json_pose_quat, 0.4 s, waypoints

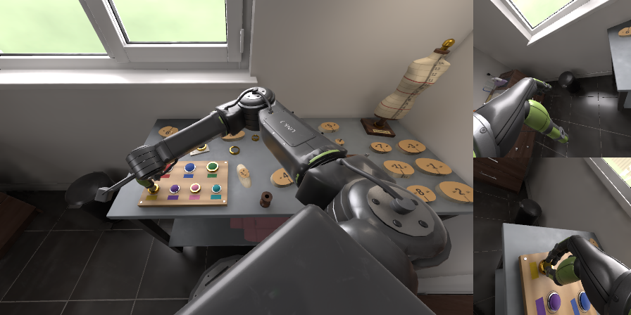R 481 38 47, 0 0 -100, 96 28 0, 6, tips 16 37 123, 23 58 124, 6 59 124, -10 40 65, -21 39 58. L 424 418 361, 0 0 -100, -100 0 0, 96, tips 15 12 123, 21 -106 124, 4 -106 125, -13 -107 122, -28 -104 102. Base. Head -35 49. Camera 85 -42 522, 53 -38 -76, -57 -82 0
{"right": {"position": [0.481, 0.038, 0.047], "rotation": [0.001, -0.602, -0.799, 0.001], "gripper": 0.006, "thumb": [0.016, 0.037, 0.123], "index": [0.023, 0.058, 0.124], "middle": [0.006, 0.059, 0.124], "ring": [-0.010, 0.040, 0.065], "little": [-0.021, 0.039, 0.058]}, "left": {"position": [0.424, 0.418, 0.361], "rotation": [0.001, 0.707, -0.707, 0.000], "gripper": 0.096, "thumb": [0.015, 0.012, 0.123], "index": [0.021, -0.106, 0.124], "middle": [0.004, -0.106, 0.125], "ring": [-0.013, -0.107, 0.122], "little": [-0.028, -0.104, 0.102]}, "base": [0.000, 0.000, 0.000], "head": [-0.611, 0.860]}

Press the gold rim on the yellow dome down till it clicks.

{"right": {"position": [0.481, 0.037, 0.040], "gripper": 0.013, "thumb": [0.015, 0.033, 0.125], "index": [0.024, 0.061, 0.125], "middle": [0.006, 0.061, 0.125], "ring": [-0.010, 0.040, 0.066], "little": [-0.021, 0.039, 0.060]}}
